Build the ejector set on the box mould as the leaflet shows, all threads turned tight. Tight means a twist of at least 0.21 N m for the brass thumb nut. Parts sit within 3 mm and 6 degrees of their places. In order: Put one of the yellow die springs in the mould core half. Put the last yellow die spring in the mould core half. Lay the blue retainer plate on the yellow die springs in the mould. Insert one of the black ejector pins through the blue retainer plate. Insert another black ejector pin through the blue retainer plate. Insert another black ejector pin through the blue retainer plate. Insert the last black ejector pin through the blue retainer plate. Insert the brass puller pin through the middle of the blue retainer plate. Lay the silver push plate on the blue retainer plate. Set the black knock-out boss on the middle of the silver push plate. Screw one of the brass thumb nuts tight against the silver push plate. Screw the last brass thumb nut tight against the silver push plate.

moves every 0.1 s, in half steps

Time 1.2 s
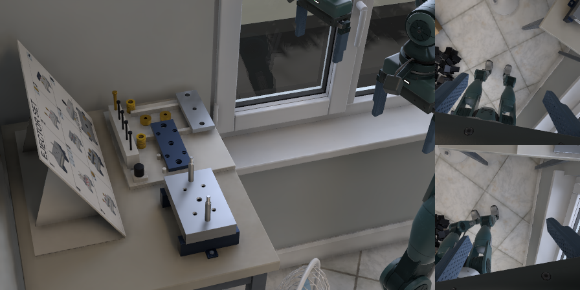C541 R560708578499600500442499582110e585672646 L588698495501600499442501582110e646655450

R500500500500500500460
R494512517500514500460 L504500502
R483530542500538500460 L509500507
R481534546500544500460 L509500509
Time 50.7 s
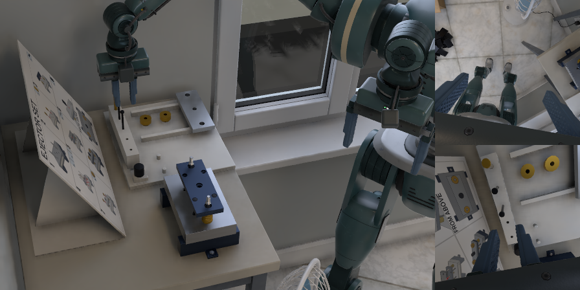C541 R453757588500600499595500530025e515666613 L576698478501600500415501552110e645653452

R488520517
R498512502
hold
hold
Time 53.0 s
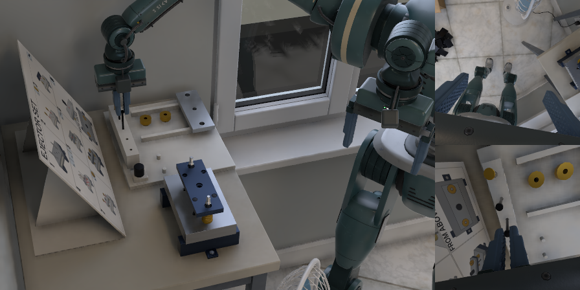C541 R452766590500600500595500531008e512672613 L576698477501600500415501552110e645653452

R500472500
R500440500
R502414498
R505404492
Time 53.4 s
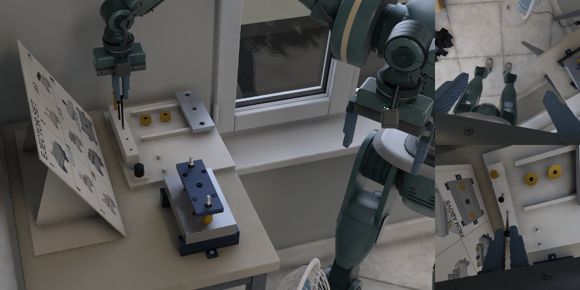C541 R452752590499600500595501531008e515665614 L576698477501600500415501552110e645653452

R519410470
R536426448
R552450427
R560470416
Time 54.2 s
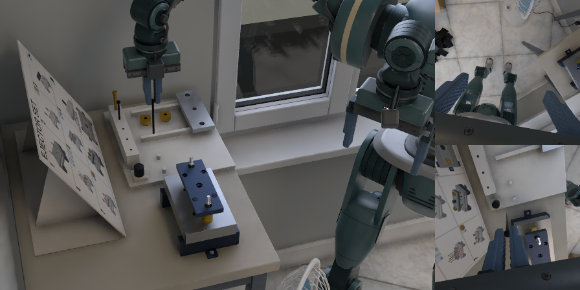C541 R475734558500600500595500530008e522646607 L576698477501600500415501552110e645654453

R562480412
R560482414e499474458
R556490416
R551500425
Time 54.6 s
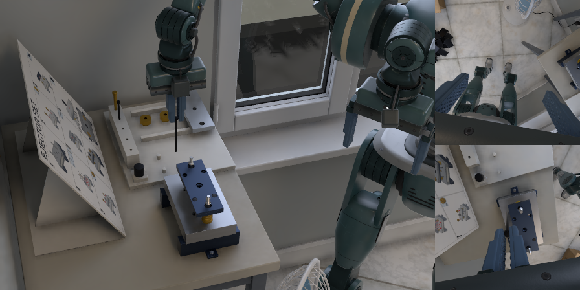C541 R487731539500600500595500530008e521641598 L576698477501600500415501552110e645653452

R531510453
R512516481
R502512496
hold
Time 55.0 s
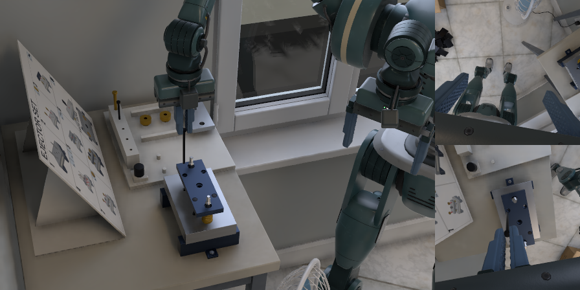C541 R491734535500600500595500530008e520641593 L576698478501600500415501552110e645654452

hold
hold
R500512500
R502522498498500500500
R502526496
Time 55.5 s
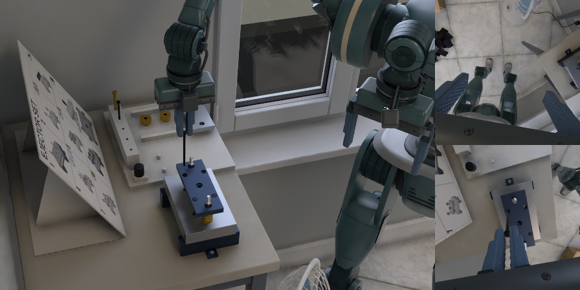C541 R491736535500600499595500530008e519641593 L576698477501600500415501552110e645654452

R502522496
R500522496
R500524498
R500526500498500500500
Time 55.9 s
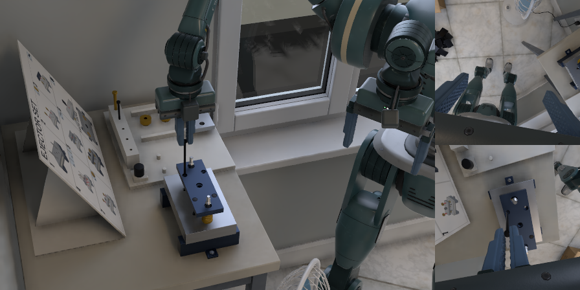C541 R491741534500600499595500530008e517643591 L576698477501600500415501552110e645654452

R500526500
R500532502
R500538500
R500544500
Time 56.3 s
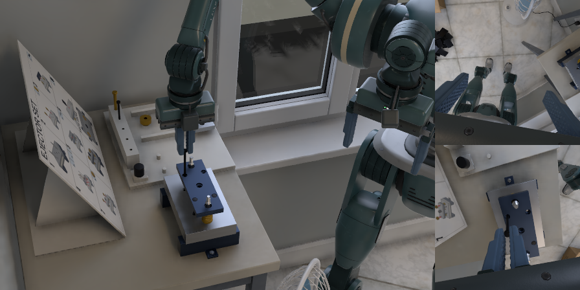C541 R491748534500600498595501530008e515646589 L576698477501600500415501552110e645654452

R500546500e485514474
R500552500e485514472
R500556500e483522474
R500546500e484522482
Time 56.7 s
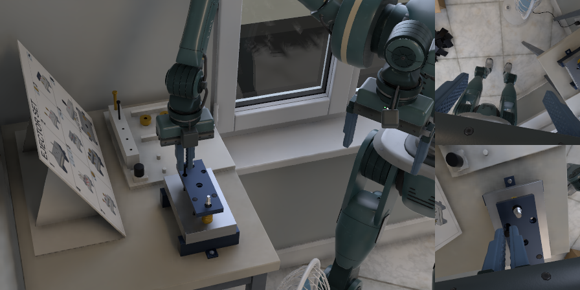C541 R491759534500600498595500530008e511650584 L576698477501600500415501552110e645654452

R500528500e491514489
R500512502e497506494
Re498504498
hold
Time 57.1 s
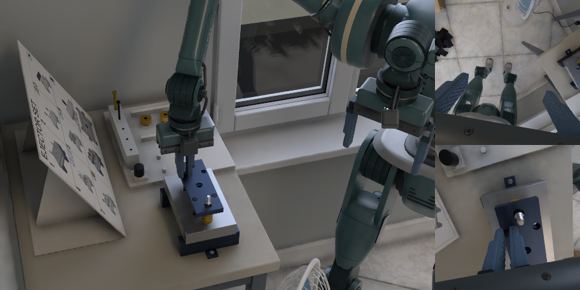C541 R491763534500600498595501530008e510652582 L576698477501600500415501552110e645654452

hold
R500500500502500500514
hold
R500500500
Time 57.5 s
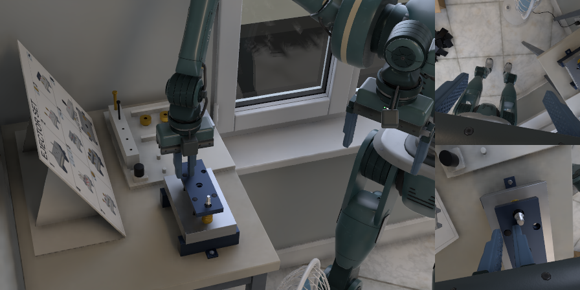C541 R491763534500600499595500530020e510652582 L576698477501600500415501552110e645654452

hold
R500494500
R500468500
R500440504
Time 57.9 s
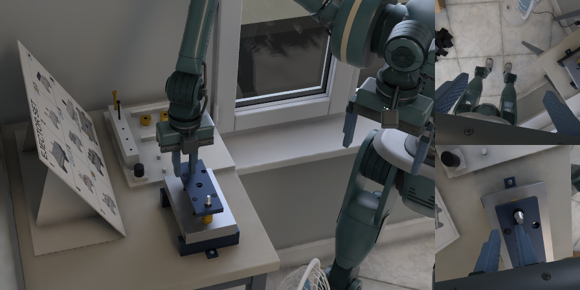C541 R491760534500600499595500530022e511651583 L576698477501600500415501552110e645654452

R488430521
R473440545500500500503
R456470570
R444498584
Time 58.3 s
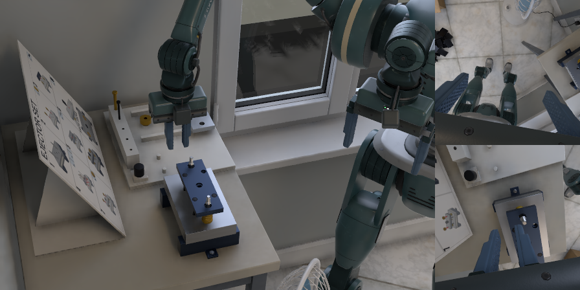C541 R485748543500600498595501530022e516647596 L576698477501600500415501552110e645654452

R440512592
R439512594502500500503
R439510594502500500503
R437510594
